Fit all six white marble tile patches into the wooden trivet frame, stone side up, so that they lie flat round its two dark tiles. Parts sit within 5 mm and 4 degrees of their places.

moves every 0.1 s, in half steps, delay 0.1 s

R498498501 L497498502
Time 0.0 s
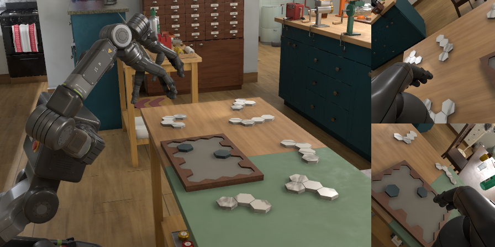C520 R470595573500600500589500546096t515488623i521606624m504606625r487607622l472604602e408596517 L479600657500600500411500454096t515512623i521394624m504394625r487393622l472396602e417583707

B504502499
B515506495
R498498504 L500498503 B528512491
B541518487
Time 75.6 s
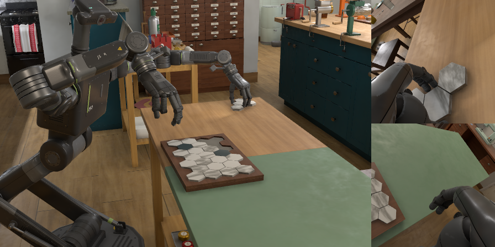C520 R481604553500600500570500429065t515507624i524587625m506587625r490540566l478539559e395574532 L558656745500600500430500572056t515489625i524418626m506417625r490460566l479461559e466606775

Lt500492499i500503499m500503499
Lt501482497i499506499m500506498r500500497l500500498
Lt502469492i498511497m499511496
Lt503468492i498515498m499514496r500500497l500500497
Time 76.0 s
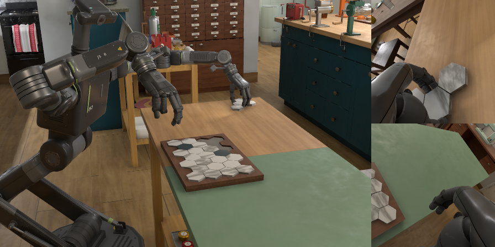C520 R481604553500600500570500429065t515507624i524587625m506587625r490540566l478539559e395574532 L557656745500600500430500572048t515484624i524421625m507421625r490460564l479460558e466606775

L497488500t503467491i499518497m499517495r500500497
L497474500r500500497l501500498
L499454498r500500497l501499498
L499442498r500500497l500499498
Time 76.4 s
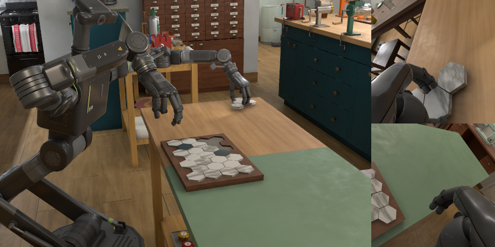C520 R481604553500600500570500429065t515507624i524587625m506587625r490540566l478539559e395574532 L557653745500600500430500572046t515483624i524422625m506422625r490460561l479460555e466605776

L499442498
L497456500r500499497l500500498
L497476500
Ll500499498
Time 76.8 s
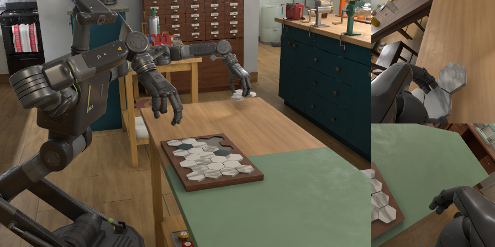C520 R481604553500600500570500429065t515507624i524587625m506587625r490540566l478539559e395574532 L557644745500600500430500572046t515483624i524422625m506422625r491460558l479460553e466602775

hold
Lr499499499l500499499
L498494497
R497498500 L492490479500496500500
L484486457500490500500t502467491r500498500e493488507
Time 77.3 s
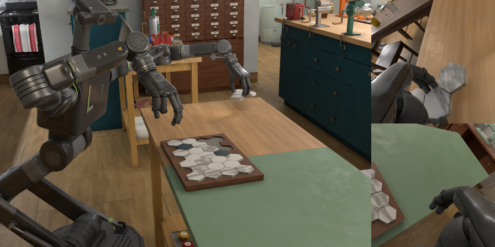C520 R481604553500600500570500429065t515507624i524587625m506587625r490540566l478539559e395574532 L557644745500600500430500572046t515483624i524422625m506422625r490458556l478458551e466602775

L477484430500484500500e491484509
L470486408498478501500e492486506
L465490390498474501500e503490498
L463492384498472501500e510488490
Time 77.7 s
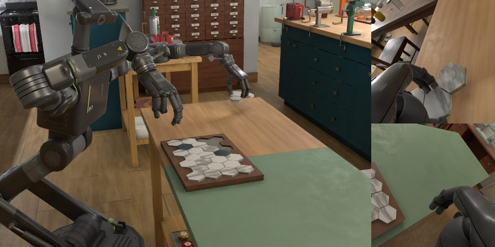C520 R481604553500600500570500429065t515507624i524587625m506587625r490540566l478539559e395574532 L553642729499600499421500562046t515483624i524422625m506422625r490457556l478458551e464600777

L459496379497470502500e522482476
L462492382497470502500
L459494379497470502500
L461498380498470504500
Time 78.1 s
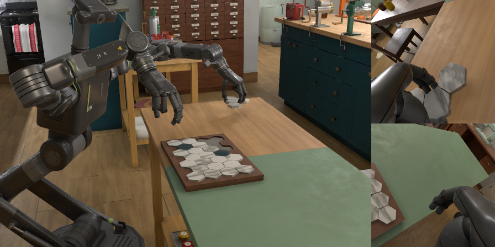C520 R481604553500600500570500429065t515507624i524587625m506587625r490540566l478539559e395573533 L545641703498600497410499544046t515483624i524422625m506422625r490457556l478458551e468596773

L465496380498470504500e551478431
L464494378500470503500e553474417
L462494382500472503500e550478409
L462492382498472501500e547480397
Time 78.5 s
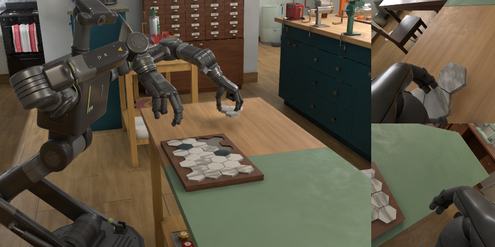C520 R481605553500600501570500429065t515507624i524587625m506587625r490540566l478539559e395574532 L537641677496600496403497523046t515483624i524422625m506422625r490457556l478458551e478592759

L463496384500470503500e542484388
L462494382500470503500e535484378
L461496380500472503500e527486370
L463494384500472503500e516490368
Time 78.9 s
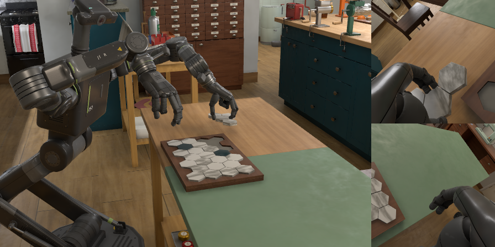C520 R481605552500600501570500429065t515507624i524587625m506587625r490540566l478539559e395574532 L528641648495600495400495499046t515483624i524422625m506422625r490457556l478458551e489588729

L464496385500472503500e504494366
L464498388500472503500e493498364
L469504409500476503500e487504386
L476514433500484503500
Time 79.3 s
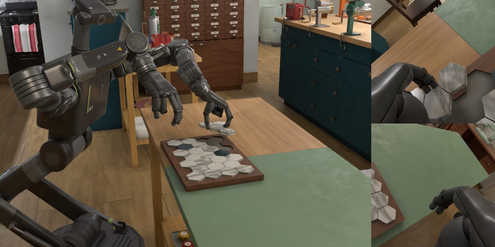C520 R481605552500600501570500429065t515507624i524587625m506587625r490540566l478539559e395574533 L521642624494600494402492479046t515483624i524422625m506422625r490457556l478458551e488587701

L487518465498490501500t504467491i498518497
L495514489
L498506501
hold
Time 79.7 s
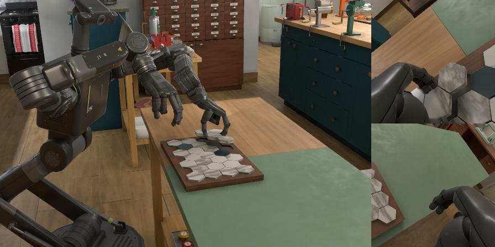C520 R481605553500600501570500429065t515507624i524587625m506587625r490540566l478539559e395573533 L520645619493600493404492475046t515483624i523422626m506422625r490457556l478458551e487590696

hold
hold
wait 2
L501496504
L499496506
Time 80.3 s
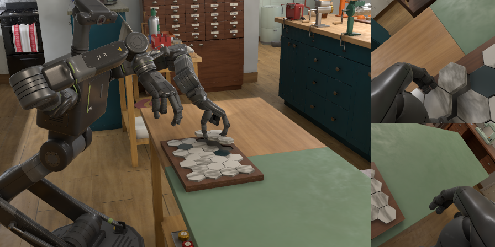C520 R481605552500600501570500429065t515507624i524587625m506587625r490540566l478539559e395574533 L520645619493600493403492475046t515483624i523422626m506422625r490457556l478458551e487590696

L499496506
hold
hold
hold
L498498501501500502500
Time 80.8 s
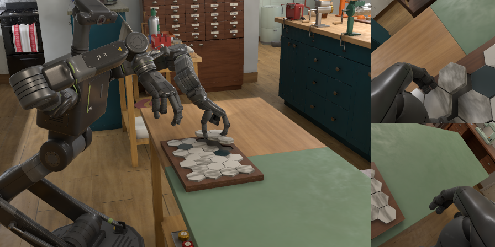C520 R481605552500600501570500429065t515507624i524587625m506587625r490540566l478539559e395574533 L520645620493600493403492475046t515483624i523422626m506422625r490457556l478458551e488590696

L498502501502502503500
L497506500502502503500
L498508501
L498506501
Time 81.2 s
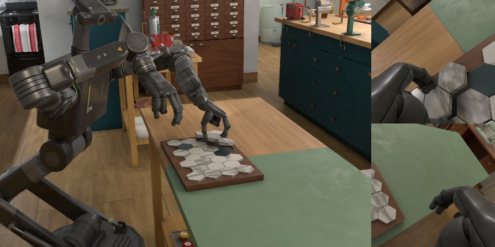C520 R481605552500600501570500429065t515507624i524587625m506587625r490540566l478539559e395574533 L520647619491599494403490476046t515483624i523422626m506422625r490457556l478458551e487591695

L500506503
L498506504
L498506504
L498504501t502467491m500516496
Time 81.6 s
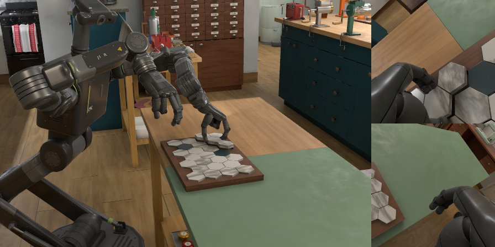C520 R481605552500600501570500429065t515507624i524587625m506587625r490540566l478539559e395574533 L520649619491599494403490476046t515483624i523422626m506422625r490457556l478458551e488592695

L498502501
L498500501
hold
L498498504
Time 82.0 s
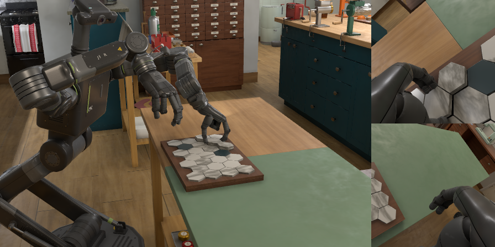C520 R481604552500600501570500429065t515507624i524587625m506587625r490540566l478539559e395574533 L520650619491599494403490476046t515483624i523422626m506422625r490457556l478458551e488593695

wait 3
Lt501474494i499513498m500512497
Lt500491499i500505499m500504499
Lt500501500i500499500m500499500
Lt500501500
L500498503t500501500i500498500m500498500
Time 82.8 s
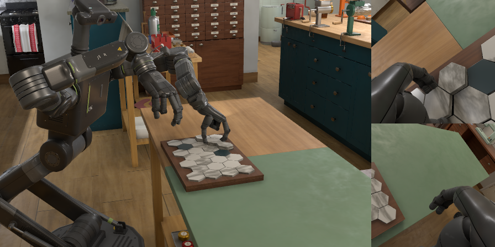C520 R481605552500600501570500429065t515507624i524587625m506587625r490540566l478539559e395574533 L520650619492599494403490476049t515486625i524421625m507421625r490457556l478458551e488593695

Lt500501500i500497500m500497500
Lt500506500i500494500m500493500r500501501l500501501
Lm500491500r500500503l500502504
Li500498500m500491500r500501504l500501503
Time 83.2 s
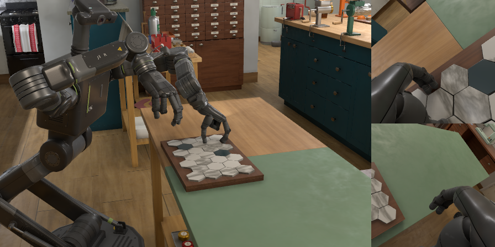C520 R481605552500600501570500429065t515507624i524587625m506587625r490540566l478539559e395573533 L520650619491599494403490476054t515487625i524418626m507419625r490457556l478459551e488593695

Lt500501500r500501503l501502503
Lm499495501r500503504l501501504
Lr500502504l501501504
hold
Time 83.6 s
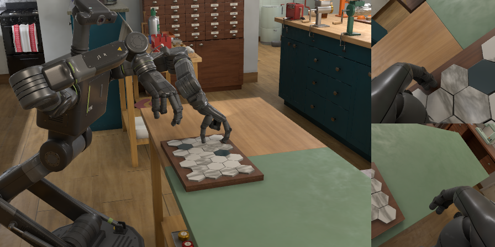C520 R481605552500600501570500429065t515507624i524587625m506587625r490540566l478539559e395574533 L520650619492599494403490476062t515491625i524416626m506412625r490459561l479461556e488593695

Lm500498501r500500502
Lr500500502l500500501
L500498503t500502500i500497500m500496501
L498488504m500496500
L498472504t500504500i500496500m500494500r500500501
